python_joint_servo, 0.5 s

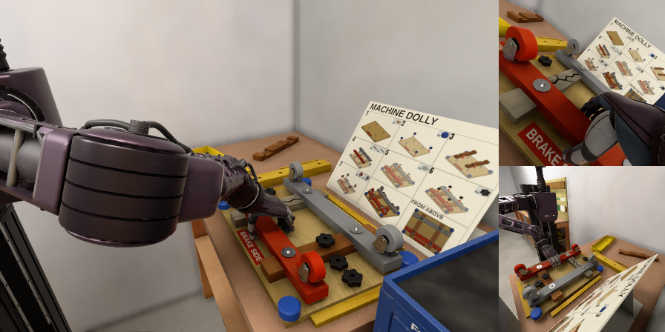R joints 92 57 -118 117 39 -44 79, 486 -162 45, -1 12 -99, 99 17 1, 62, tips 13 3 104, 18 77 105, 3 77 105, -11 77 102, -23 80 90. Torso joints 649. Base. Camera 286 -645 435, 30 86 -41, 93 -36 -7
arm.servo_j([1.602, 0.991, -2.064, 2.046, 0.678, -0.764, 1.378])
arm.gripper.move(0.062)
arm.move_thumb(0.013, 0.003, 0.104)
arm.move_index(0.018, 0.077, 0.105)
arm.move_middle(0.003, 0.077, 0.105)
arm.move_ring(-0.011, 0.077, 0.102)
arm.move_little(-0.023, 0.080, 0.090)
torso.move(0.649)
base.move(0.000, 0.000, 0.000)

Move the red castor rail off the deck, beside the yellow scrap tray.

arm.servo_j([1.593, 0.991, -2.062, 2.043, 0.668, -0.762, 1.382])
arm.gripper.move(0.053)
arm.move_thumb(0.013, 0.007, 0.104)
arm.move_index(0.018, 0.073, 0.105)
arm.move_middle(0.004, 0.071, 0.105)
arm.move_ring(-0.011, 0.072, 0.102)
arm.move_little(-0.023, 0.073, 0.092)
